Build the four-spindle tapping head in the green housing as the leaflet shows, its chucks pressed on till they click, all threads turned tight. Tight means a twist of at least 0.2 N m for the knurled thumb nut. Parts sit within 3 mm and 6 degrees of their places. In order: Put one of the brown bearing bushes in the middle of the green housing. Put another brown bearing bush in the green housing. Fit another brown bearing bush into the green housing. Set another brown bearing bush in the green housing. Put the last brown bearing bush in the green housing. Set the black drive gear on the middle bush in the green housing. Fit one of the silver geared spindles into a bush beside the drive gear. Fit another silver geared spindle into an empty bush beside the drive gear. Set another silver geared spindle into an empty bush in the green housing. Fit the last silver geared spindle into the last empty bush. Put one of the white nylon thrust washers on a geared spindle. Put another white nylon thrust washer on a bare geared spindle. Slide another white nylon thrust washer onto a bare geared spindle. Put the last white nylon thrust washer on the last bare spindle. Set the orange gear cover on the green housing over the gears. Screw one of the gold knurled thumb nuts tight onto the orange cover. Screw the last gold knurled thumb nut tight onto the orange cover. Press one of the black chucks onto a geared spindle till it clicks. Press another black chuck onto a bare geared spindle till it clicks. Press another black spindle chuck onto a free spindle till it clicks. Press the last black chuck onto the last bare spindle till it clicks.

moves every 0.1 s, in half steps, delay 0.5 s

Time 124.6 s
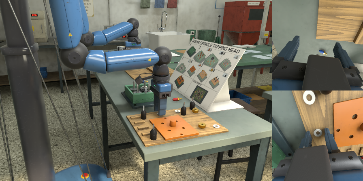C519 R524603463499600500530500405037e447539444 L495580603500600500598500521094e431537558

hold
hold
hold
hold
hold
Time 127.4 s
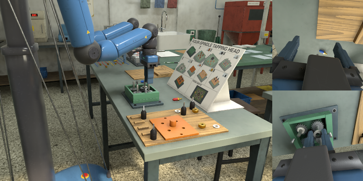C519 R515583507500600500530500405023e455537455 L495580603500600500598500521094e431537558

R499534498
R500522500500500500510
R500510500500500500507
hold
hold
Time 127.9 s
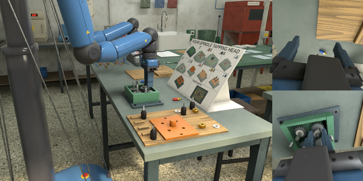C519 R515590507500600500530500405023e455537454 L495580603500600500598500521094e431537558

hold
R500500500
hold
hold
hold
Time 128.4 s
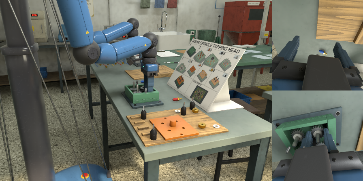C519 R515593507500600500530500405030e455537454 L495580603500600500598500521094e431537558

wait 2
R502480499
R507462500500500500507
R527460502
R548468501
R563482487
R570496469
R570504446
R568504428
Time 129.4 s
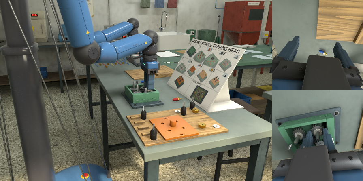C519 R516588507500600500530500405030e457537455 L495580603500600500598500521094e431537558

R563502418
R561502415
R557504413
R557504413
R556504412
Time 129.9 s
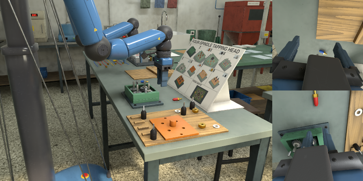C519 R534585498500600500530500405032e467534457 L495580603500600500598500521094e431537558

R554502410
R554502410
R554504410
R553504411
R553504414
